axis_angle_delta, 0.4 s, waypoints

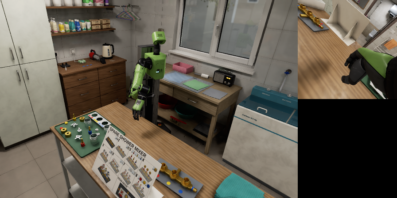R 589 -445 947, 0 0 -100, 55 -83 0, 34, tips 15 23 124, 24 71 125, 6 72 125, -10 40 66. Base. Camera 1718 -984 1775, -77 43 -47, 47 88 3

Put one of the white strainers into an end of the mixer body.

position: -1.1 -15.6 0.0; rotation: -0.04 0.00 -1.00 14.6; gripper: 3.4; thumb: 0.0 0.0 0.0; index: 0.0 0.1 0.0; middle: 0.0 0.0 0.0; ring: 0.0 0.0 0.0
base: 0.0 0.0 0.0
